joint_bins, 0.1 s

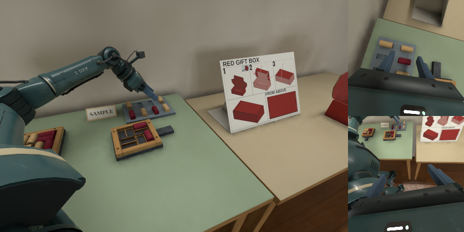R joints 36 89 30 116 -36 95 -15, 249 -283 1215, 35 70 -62, 92 -37 10, 110. L joints 75 76 -66 77 -71 64 -37, 555 468 946, 55 -37 -75, -55 -83 0, 58. Torso joints 301. Base. Head 34 34. Camera 102 50 1248, 68 47 -56, 57 -82 0

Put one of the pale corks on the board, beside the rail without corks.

128 128 128 128 128 128 128 255 131 115 126 102 131 132 113 134 128 128 128 128 128 128
